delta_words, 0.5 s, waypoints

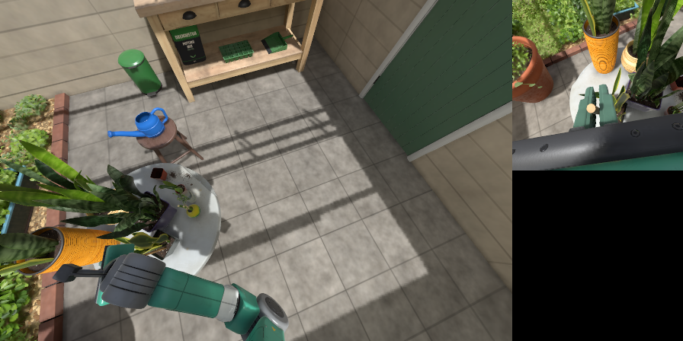R -391 500 -72, -78 62 0, -6 -7 100, 7. Camera 1521, 0 93 36, 100 0 0

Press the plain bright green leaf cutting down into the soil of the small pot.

R left 8 near 6 tipaway 1 tipright 1 close 2
